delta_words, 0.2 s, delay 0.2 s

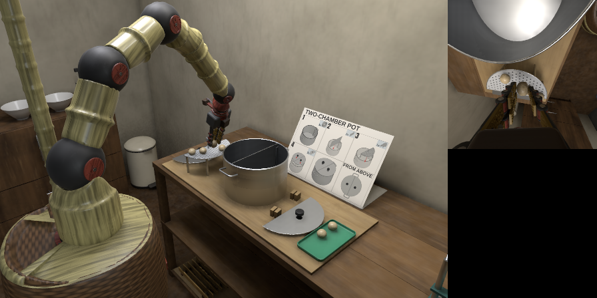R -65 673 1379, -19 90 40, -70 17 -70, 27. Base. Camera 860, -1 46 89, 100 3 0

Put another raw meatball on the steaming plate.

R left 14 down 54 away 20 tipaway 0 close 1 B500500500
